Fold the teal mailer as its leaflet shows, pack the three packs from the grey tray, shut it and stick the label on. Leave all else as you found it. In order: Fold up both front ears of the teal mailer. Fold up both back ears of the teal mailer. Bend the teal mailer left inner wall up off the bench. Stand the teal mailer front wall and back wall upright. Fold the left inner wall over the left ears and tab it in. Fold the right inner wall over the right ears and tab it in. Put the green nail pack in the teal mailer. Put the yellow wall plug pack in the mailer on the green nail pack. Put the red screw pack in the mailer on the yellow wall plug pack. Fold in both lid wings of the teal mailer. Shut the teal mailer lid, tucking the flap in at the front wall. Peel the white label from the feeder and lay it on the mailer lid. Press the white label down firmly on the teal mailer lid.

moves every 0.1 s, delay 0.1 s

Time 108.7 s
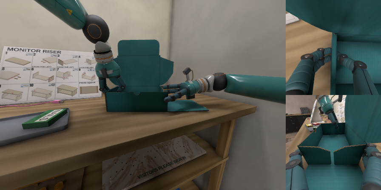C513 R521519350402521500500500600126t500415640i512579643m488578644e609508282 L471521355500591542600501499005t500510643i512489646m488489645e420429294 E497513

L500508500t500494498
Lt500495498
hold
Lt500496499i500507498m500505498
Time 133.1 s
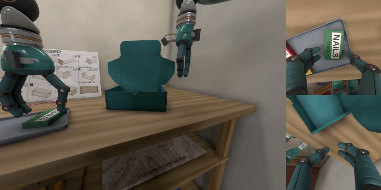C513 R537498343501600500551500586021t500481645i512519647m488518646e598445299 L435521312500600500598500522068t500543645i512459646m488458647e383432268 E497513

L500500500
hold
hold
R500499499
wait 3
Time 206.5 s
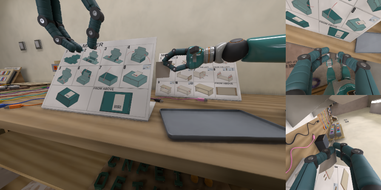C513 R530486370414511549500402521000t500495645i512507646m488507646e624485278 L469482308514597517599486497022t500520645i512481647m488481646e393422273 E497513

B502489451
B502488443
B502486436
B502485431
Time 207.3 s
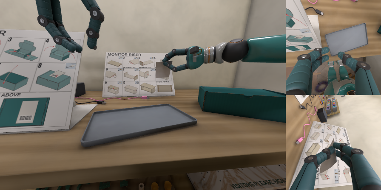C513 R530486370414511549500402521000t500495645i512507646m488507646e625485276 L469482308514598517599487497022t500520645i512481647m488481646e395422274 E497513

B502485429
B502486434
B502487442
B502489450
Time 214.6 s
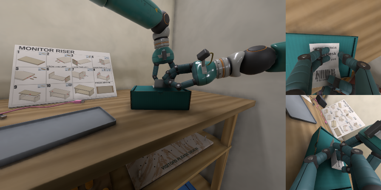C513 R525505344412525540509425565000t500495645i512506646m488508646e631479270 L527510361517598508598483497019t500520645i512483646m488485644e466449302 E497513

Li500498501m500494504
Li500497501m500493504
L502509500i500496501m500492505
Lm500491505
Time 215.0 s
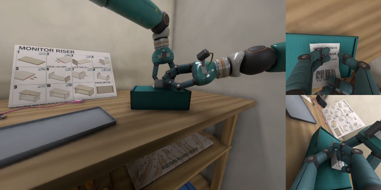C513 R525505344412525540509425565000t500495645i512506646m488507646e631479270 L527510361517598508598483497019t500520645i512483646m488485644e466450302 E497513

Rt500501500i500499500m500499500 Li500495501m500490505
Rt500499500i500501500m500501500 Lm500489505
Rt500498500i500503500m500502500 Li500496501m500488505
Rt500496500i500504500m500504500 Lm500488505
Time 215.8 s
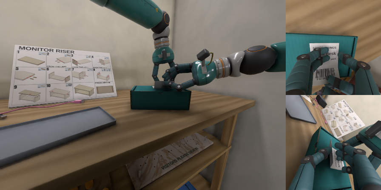C513 R525504344412525540509425565013t500484645i512513646m488514646e631479270 L527509361517598508598483497021t500520645i512480647m488484646e466449302 E497513

Rt500496500 Li500498501m500485505
Ri500501500 Lm500484505
R500499501i500501501 Li500499500
R500497500t500500501 Lm500483505
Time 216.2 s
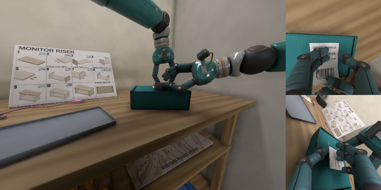C513 R525504344412525540509425565017t500480645i512514646m488515646e631479270 L527509361517598508598483497021t500520645i512480647m488484646e466449302 E497513

R500496498t500501501
R500494495t500503501 Lm500482505
R499493493t500504500 Lm500482505
R499492492t500506499 Li500500501m500481505
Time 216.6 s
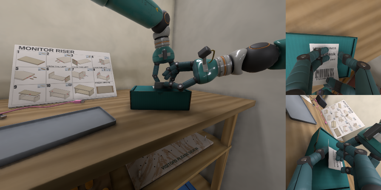C513 R525503343412525540509425565019t500479647i512515647m488515646e631477269 L527509360517598508598483497021t500520645i512480647m488483646e466449302 E497513

R499491491 Lm500481505
R499490490t500508497
R499491492t500509497 Li500499500m500481505
R501497496t500502499 Lm500481505
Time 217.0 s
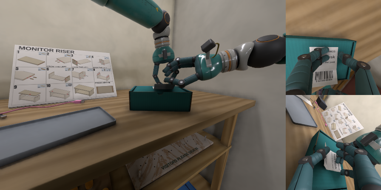C513 R525499339412525540509425565013t500485645i512515647m488515646e633474267 L527509361518598508598483497021t500520645i512481647m488482646e467450302 E497513

Rt500499500
Li500500499m500480505
hold
Li500501500
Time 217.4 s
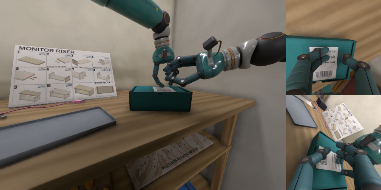C513 R525499339412525540509425565013t500484645i512515647m488515646e633473267 L527509361518598508598483497022t500520645i512481646m488482646e467449302 E497513

hold
Lm500479504
R500501502
R500501503
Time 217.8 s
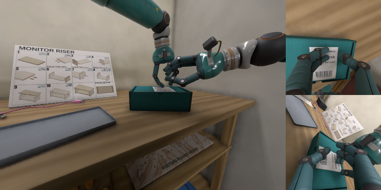C513 R525499339412525540509425565013t500484645i512515647m488515646e633474267 L527509361518598508598483497022t500520645i512481647m488482646e467449302 E497513

Lm500479505
hold
Lm500479505
hold
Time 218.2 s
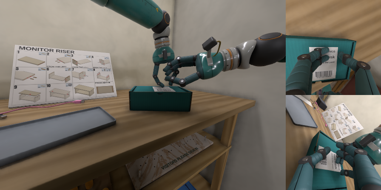C513 R525499339412525540509425565013t500484645i512515647m488515646e633474267 L527509361518598508598483497022t500520645i512481647m488481646e467449302 E497513

R506498498
R516494492 Lm500478505
R524492487501500500500e513500472
R529492487503500500500 L499510501
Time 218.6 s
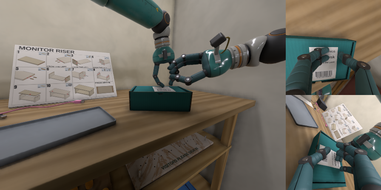C513 R531497335412524541509424565013t500484645i512515647m488515646e636473260 L527509361518598508598482497022t500520645i512481647m488481646e467450302 E497513

R531493486504499500500 L499509501
R531495487506499500500 L499506500m500478505
R530498489508499500500 L498502500m500478505
R531500490510499500500e506527466 L499499499
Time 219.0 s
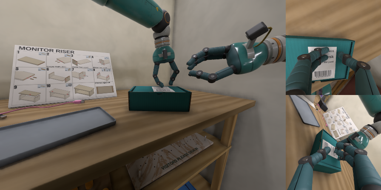C513 R547494329412521542507418556013t500484645i512515647m488515646e641476245 L527508360517598508598483497026t500520645i512481647m488472649e466449301 E497513

R532500491511499499500e502539467 L499498494498501500500m500485503
R531500491510499499500e497543471 L499499488497502500500m500492501
R522501494507500500500e496530480 L499499484496502500500m500499500
R509501498e498513491 L499499482496501500500m500505499
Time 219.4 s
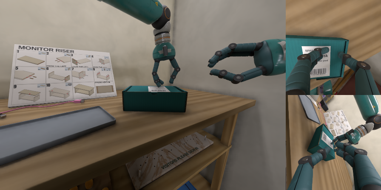C513 R558493325411516544506411545013t500484645i512515647m488515646e640491232 L527506354517599503598483495030t500520645i512481647m488464651e463446302 E497513

R501500500e499502499 L499501484496501499500m500512498
Re499500502 L499504488497501499500m500514497
L499508493498501500500m500512497
L500511498
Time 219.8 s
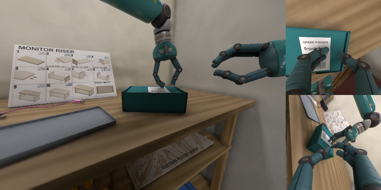C513 R558494325411516544506411545013t500484645i512515647m488515646e640492232 L527508350518598499598482495024t500520645i512481647m488477648e460446302 E497513

L500508500
L500507500i500499500m500501500
L500503499
L501497499i500496501m500499501
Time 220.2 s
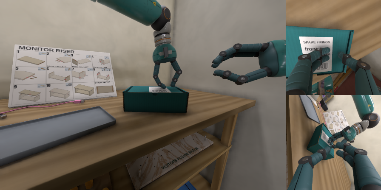C513 R558494325411516544507411545013t500484645i512515647m488515646e640491232 L527509350517598499598483495020t500520645i512483646m488482646e460446302 E497513

L501493496m500498501
L500491492i500498501
L499495487i500500501
L498500484i500501500
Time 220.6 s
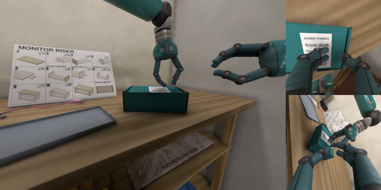C513 R558494325411516544507411545013t500484645i512515647m488515646e640491232 L527506346517598499598483495022t500520645i512480647m488481647e457443302 E497513

L499505488
L500509494
L500511497
L500509499
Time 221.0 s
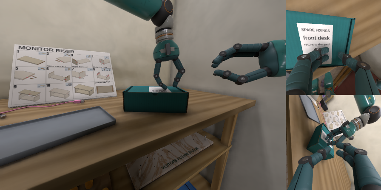C513 R558494325411516544507411545013t500484645i512515647m488515646e640491232 L526509343517598499598483495021t500520645i512482646m488481647e454443303 E497513

L500507500
L500507500i500498501
hold
Li500496502m500497501
hold
Li500495502m500496502
hold
R499500500 Li500494503m500495502
hold
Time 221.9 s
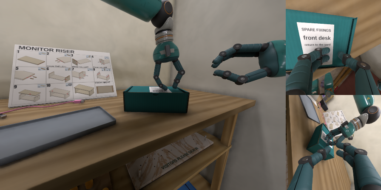C513 R558494325411516544507411545013t500484645i512515647m488515646e640491232 L526510343517598500598483495020t500520645i512483645m488483646e454443303 E497513

Li500493503m500495502
Lm500494502
Li500493503
L500505500t500506500i500486503m500488502
L500501500t500507500i500483502m500485502
L498497500499500501500i500482502m500484502
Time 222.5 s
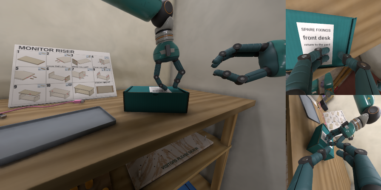C513 R558494325411516544507411545013t500484645i512515647m488515646e640491232 L526509343517598500598483495026t500523645i512480646m488479647e455443303 E497513

L495495500499500504500i500486501
L492495499500500507500m500495500
L491500498501500509500i500503499m500504499
L492506499501500508500i500508499m500507499
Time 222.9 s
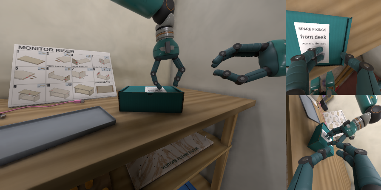C513 R558493325411516544507411545013t500484645i512515647m488515646e640491232 L523508342508600500600492495044t500527645i512465648m488467648e457441302 E497513

L495510500500500505500i500509499m500507499
L498511500
R500500500 L500509500500500503500
L501509499500500504500
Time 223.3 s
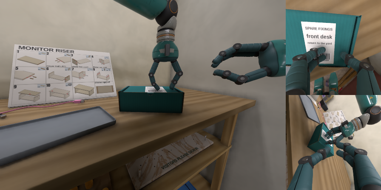C513 R558493325411516544506411545013t500484645i512515647m488515646e640491232 L521510342503600500600497495036t500527645i512474646m488474646e459442301 E497513

L502507499499500505500
L502504500499500505500
L501498501i500501501
L500493504t500502501
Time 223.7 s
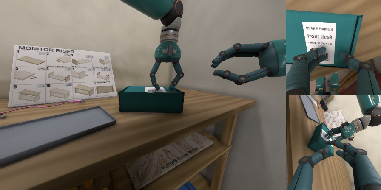C513 R558494325411516544507411545013t500484645i512515647m488515646e640491232 L522510342496600500600504495035t500526645i512474647m488474647e464442300 E497513

L500491510500500498500
L500494515500500496500
L500499517500500495500
L500502516500500495500
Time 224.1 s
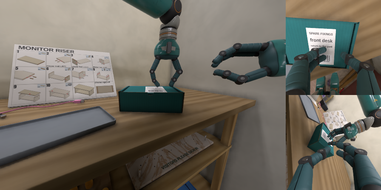C513 R558493325411516544507411545013t500484645i512515647m488515646e640491232 L522507348500600500600500495036t500527646i512474647m488474647e465444301 E497513

L500506511
L501508506500500499500
L501510502
L500509501500500501500i500499500
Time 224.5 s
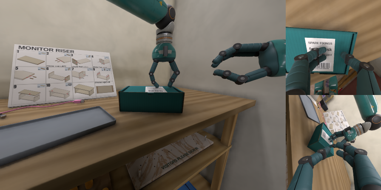C513 R558493325411516544506411545013t500484645i512515647m488515646e640491232 L522509352503600500600497495035t500527646i512475646m488474647e466447301 E497513

L500509500501500505500
L501507499501500507500
L501502500501500505500i500496501
L500498501i500498500
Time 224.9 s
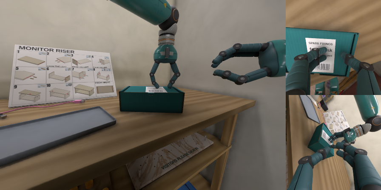C513 R558494325411516544507411545013t500484645i512515647m488515646e640491232 L522510352496600502600504495035t500526645i512474647m488474647e470447300 E497513

L499494504501500500500
L500491509503500498500i500501500
L500493514505500496500
L500498516505501495500
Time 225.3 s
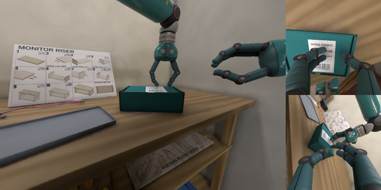C513 R558493325411516544507411545013t500484645i512515647m488515646e640491232 L523507354498600505600502495036t500527646i512474647m488474647e470446300 E497513

L500502516505501496500
L500505513504500497500
L500508506502500498500
L500510502
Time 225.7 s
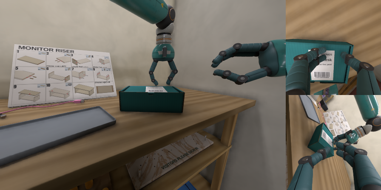C513 R558493325411516544507411545013t500484645i512515647m488515646e640491232 L523509361504599512600496494036t500527646i512474647m488474647e468448300 E497513

L500509500501500501500
L501509499502500503500
L502508499504499505500m500498502
L503508499504499506500m500497502
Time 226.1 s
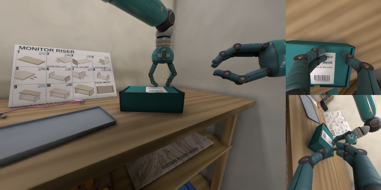C513 R558494325411516544506411545013t500484645i512515647m488515646e640491232 L522510361501599514600500495035t500527646i512474647m488476645e470447300 E497513

L502508500503499504500m500497502
Lm500497502
hold
hold
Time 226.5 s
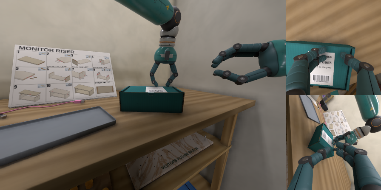C513 R558494325411516544507411545013t500484645i512515647m488515646e640491232 L523509361496598518600505496034t500526645i512474647m488475646e471447300 E497513

L500504500499500500500t500503501m500497502
L499498500498500499500
Re500500500 L497491500498501497500m500496502e494491500
L493483499498501496500t500501500
